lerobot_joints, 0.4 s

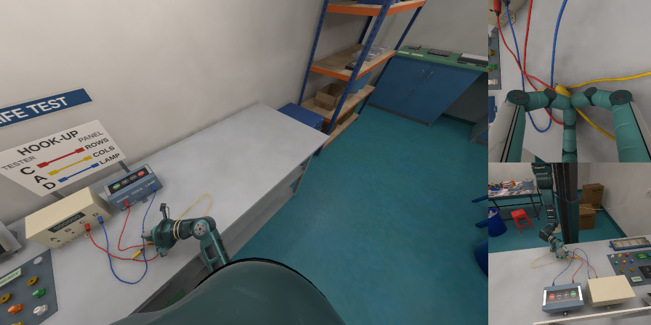R joints -41 -3 115 69 -67 119, 244 381 18, -13 64 -75, 15 -74 -66, 3, tips 0 -8 134, 9 5 137, -9 5 137. Torso joints 587. Base. Camera 108 15 681, 66 12 -74, 18 -98 0
{"j1.pos": -41.3, "j2.pos": -3.0, "j3.pos": 115.1, "j4.pos": 69.1, "j5.pos": -66.8, "j6.pos": 119.0, "grip.pos": 2, "thumb_x.pos": 0.0, "thumb_y.pos": -8.1, "thumb_z.pos": 133.8, "index_x.pos": 9.4, "index_y.pos": 5.4, "index_z.pos": 136.8, "middle_x.pos": -9.1, "middle_y.pos": 5.3, "middle_z.pos": 136.7, "t1.pos": 587.5, "forward.pos": 0.0, "left.pos": 0.0, "turn_left.pos": 0.0}

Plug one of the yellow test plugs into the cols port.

{"j1.pos": -38.5, "j2.pos": -3.1, "j3.pos": 120.0, "j4.pos": 68.8, "j5.pos": -70.9, "j6.pos": 122.8, "grip.pos": 0, "thumb_x.pos": 0.0, "thumb_y.pos": -8.2, "thumb_z.pos": 134.1, "index_x.pos": 4.2, "index_y.pos": 2.7, "index_z.pos": 133.1, "middle_x.pos": -3.1, "middle_y.pos": 2.3, "middle_z.pos": 132.7, "t1.pos": 587.5, "forward.pos": 0.1, "left.pos": 0.0, "turn_left.pos": 0.0}
